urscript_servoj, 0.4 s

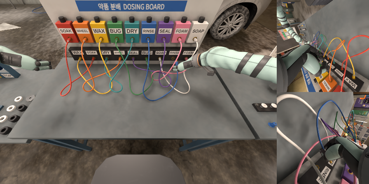R joints 78 72 -77 94 113 -33 -87, 625 -232 927, 78 -3 -62, -19 94 -27, 0, tips 19 49 96, 14 59 93, 3 49 106. L joints 26 63 24 117 128 -106 -58, 471 349 1076, 80 1 -59, 18 95 27, 0, tips 14 -31 91, 15 -47 91, 5 -37 62. Torso joints 214. Base. Head 0 45. Camera 156 1 1326, 58 0 -81, 0 -100 0
servoj([1.3622, 1.2606, -1.3366, 1.6390, 1.9710, -0.5747, -1.5118]) # right
rq_move(255) # right
set_thumb([0.019, 0.049, 0.096]) # right
set_index([0.014, 0.059, 0.093]) # right
set_middle([0.003, 0.049, 0.106]) # right
servoj([0.4509, 1.1009, 0.4171, 2.0414, 2.2271, -1.8416, -1.0183]) # left
rq_move(255) # left
set_thumb([0.014, -0.031, 0.091]) # left
set_index([0.015, -0.047, 0.091]) # left
set_middle([0.005, -0.037, 0.062]) # left
set_torso([0.214])
set_base([0.000, 0.000, 0.0000])
set_head([0.0004, 0.7850])

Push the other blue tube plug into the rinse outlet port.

servoj([1.3871, 1.4307, -1.3810, 1.8825, 1.8691, -0.5230, -1.3743]) # right
set_thumb([0.020, 0.075, 0.066]) # right
set_index([0.016, 0.046, 0.091]) # right
set_middle([0.003, 0.044, 0.103]) # right
servoj([0.4490, 1.0958, 0.4141, 2.0409, 2.2219, -1.8417, -1.0208]) # left
set_index([0.015, -0.048, 0.092]) # left
set_torso([0.215])
